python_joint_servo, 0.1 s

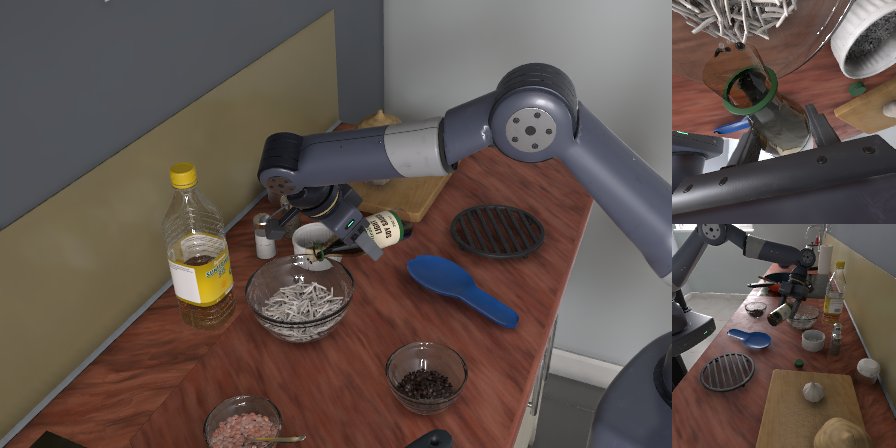R joints -29 57 46 -25 100 132, 567 181 103, -11 -54 -83, 98 -20 0, 55. Torso joints 525. Camera -86 838 757, 61 -56 -55, -70 -71 -5
arm.servo_j([-0.515, 0.997, 0.797, -0.437, 1.745, 2.301])
arm.gripper.move(0.055)
torso.move(0.525)

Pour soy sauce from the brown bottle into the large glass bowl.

arm.servo_j([-0.515, 0.997, 0.795, -0.438, 1.748, 2.301])
arm.gripper.move(0.047)
